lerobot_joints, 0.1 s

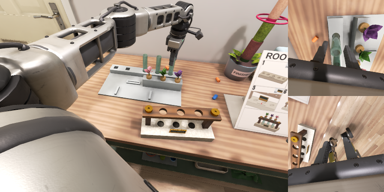R joints 117 42 -106 117 -72 83 91, 370 -140 231, 0 0 -100, -33 -94 0, 36. L joints 86 24 -90 35 -91 86 -65, 615 294 120, 0 0 -100, -97 -24 0, 42. Torso joints 415. Base. Head 40 49. Camera 100 50 485, 50 42 -75, 64 -77 0
{"right_j1.pos": 116.5, "right_j2.pos": 41.8, "right_j3.pos": -106.3, "right_j4.pos": 117.5, "right_j5.pos": -71.7, "right_j6.pos": 82.8, "right_j7.pos": 91.3, "right_grip.pos": 33, "left_j1.pos": 85.9, "left_j2.pos": 24.2, "left_j3.pos": -90.0, "left_j4.pos": 34.8, "left_j5.pos": -90.8, "left_j6.pos": 86.0, "left_j7.pos": -65.4, "left_grip.pos": 38, "t1.pos": 415.4, "forward.pos": 0.0, "left.pos": 0.0, "turn_left.pos": 0.0, "pan.pos": 39.9, "tilt.pos": 49.0}

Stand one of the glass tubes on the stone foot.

{"right_j1.pos": 116.5, "right_j2.pos": 41.9, "right_j3.pos": -106.3, "right_j4.pos": 117.5, "right_j5.pos": -71.7, "right_j6.pos": 82.8, "right_j7.pos": 91.2, "right_grip.pos": 33, "left_j1.pos": 85.9, "left_j2.pos": 24.2, "left_j3.pos": -90.0, "left_j4.pos": 34.7, "left_j5.pos": -90.8, "left_j6.pos": 86.0, "left_j7.pos": -65.4, "left_grip.pos": 20, "t1.pos": 415.3, "forward.pos": 0.0, "left.pos": 0.0, "turn_left.pos": 0.0, "pan.pos": 39.9, "tilt.pos": 49.0}
